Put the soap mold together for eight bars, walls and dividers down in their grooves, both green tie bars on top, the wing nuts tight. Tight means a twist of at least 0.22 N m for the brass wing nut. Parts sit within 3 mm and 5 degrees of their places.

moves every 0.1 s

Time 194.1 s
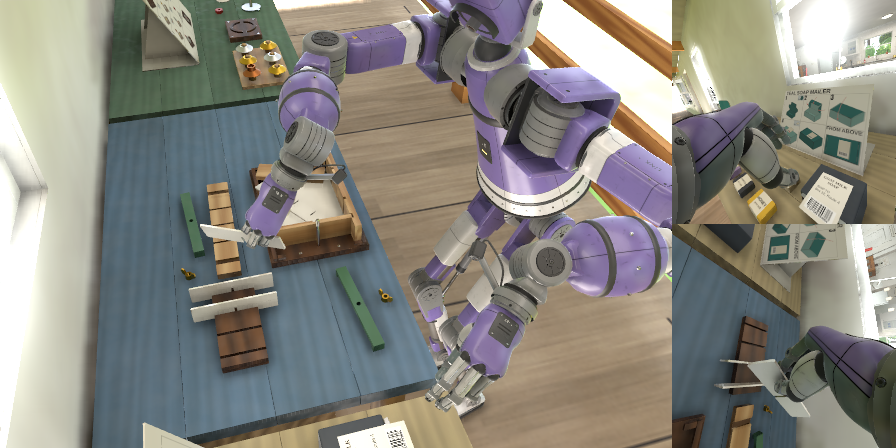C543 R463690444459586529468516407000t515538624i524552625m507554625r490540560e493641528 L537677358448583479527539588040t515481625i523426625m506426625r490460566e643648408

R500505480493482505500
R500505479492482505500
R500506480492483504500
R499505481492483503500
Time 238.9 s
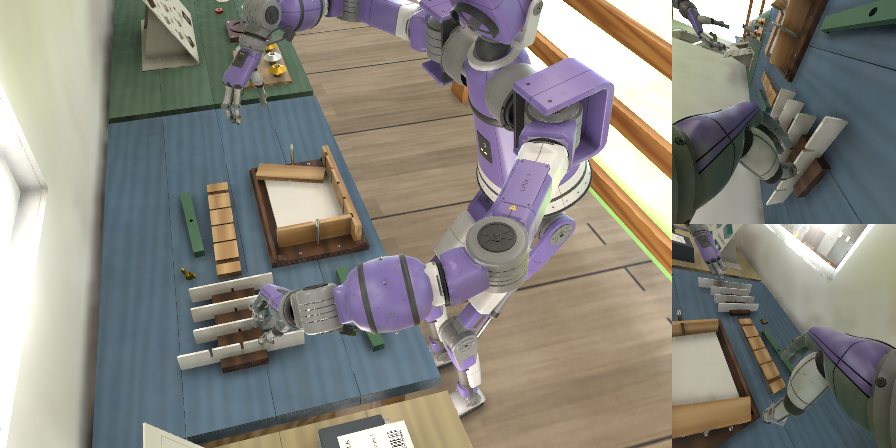C543 R448684546507600495442500419076t515501625i523592626m506593626r490540566e510647620 L465719412446583488522501403022t515472624i524434625m506435626r491459566e563660405

R516526498501481502500t500504501i500499500m500497500r500500498
R517528498501481503500t500499500i500502500m500500499r500500501
R517528498501481503500t500503500i500499500m500498500r500500499
R517530498501481503500t500505500i500498500m500498500r500500497
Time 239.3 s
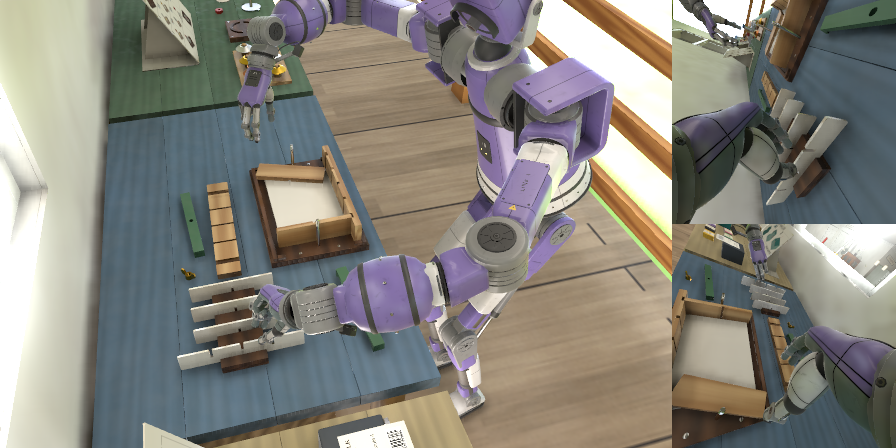C543 R455696546504600498467499406074t515502625i523593626m506591625r490540565e511650621 L465719412446583488522501403022t515472624i524434625m506435626r491459566e563660405

R516531498501481503500t500505500r500500497
R516534498501482503500t500498499i500501499m500502500r500500502
R512535498500486502500t500496499i500501499
R507534499500492501500m500502500
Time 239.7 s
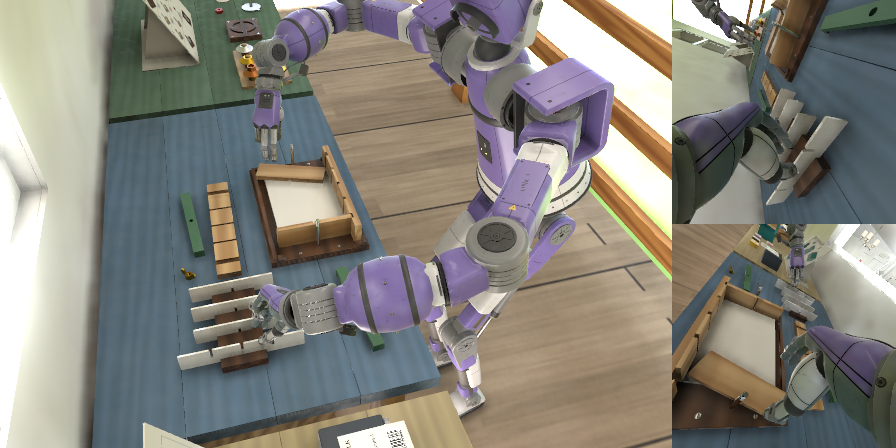C543 R460708545500600499488499401074t515503625i523592625m506591625r490540565e512653621 L465719412446583488522501403022t515472624i524434625m506435626r491459566e563660405

R503525500500497500500
R501512501
hold
R500500500
hold
